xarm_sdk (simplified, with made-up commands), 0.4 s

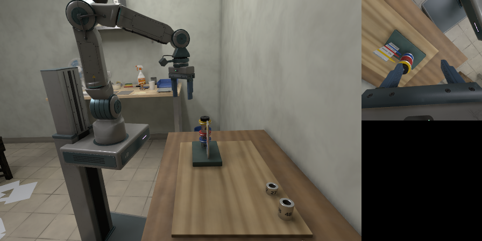R 416 37 1141, 1 -1 -100, -84 54 -1, 80. Camera 624 -803 1328, -24 91 -33, 97 24 -5
arm.set_servo_cartesian([415.8, 37.2, 1140.6, -179.5, -0.2, -122.4])
arm.set_gripper_position(620)

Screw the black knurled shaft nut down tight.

arm.set_servo_cartesian([411.4, 36.7, 1142.2, -179.6, -0.2, -122.3])
